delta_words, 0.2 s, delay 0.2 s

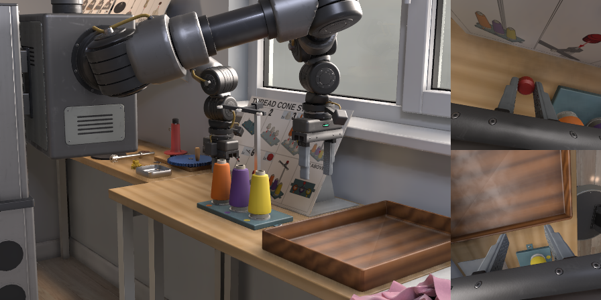R 202 316 1371, 0 100 0, -80 0 -60, 60. L -12 437 1784, 0 100 -1, 61 0 -79, 26. Base. Camera 482, 0 19 98, 100 -1 0

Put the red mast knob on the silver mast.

R near 1 L right 7 up 101 near 15 ccw 5 close 26 B500500500
